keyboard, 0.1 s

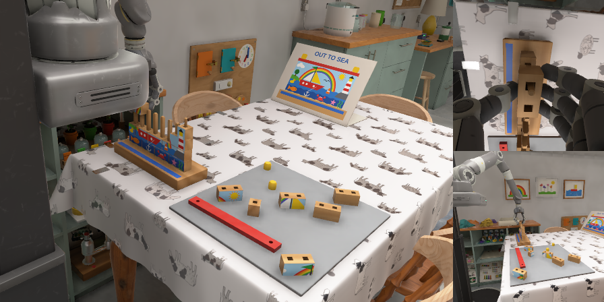R -243 436 1224, 3 100 3, 67 -4 74, 25, tips 0 -24 175, 30 24 178, 0 23 178, -30 23 178. Base. Camera 612, 3 43 90, 100 -8 0

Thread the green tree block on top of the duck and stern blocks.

> f14 x15
